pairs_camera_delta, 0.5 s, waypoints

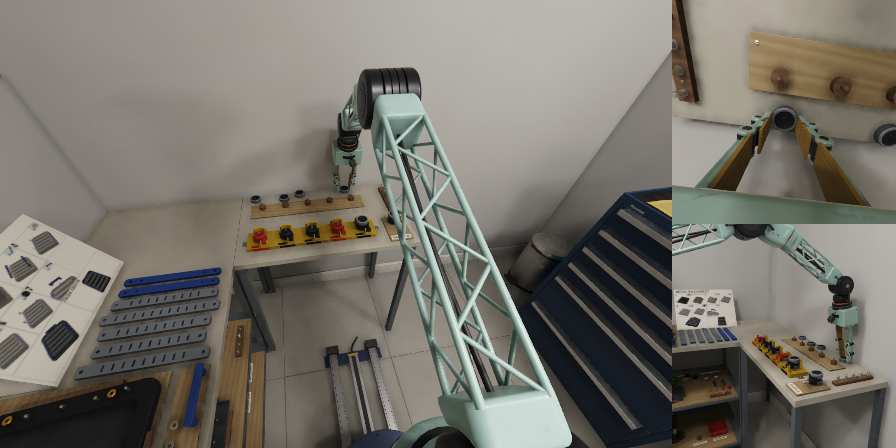R 40 -192 1302, -3 59 80, -99 12 -13, 48. Base. Camera 780, 0 -74 -68

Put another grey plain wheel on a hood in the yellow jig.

position x=-6 y=-18 z=-86 rotation rx=-0.1 ry=+0.0 rz=+0.0 grip=-9
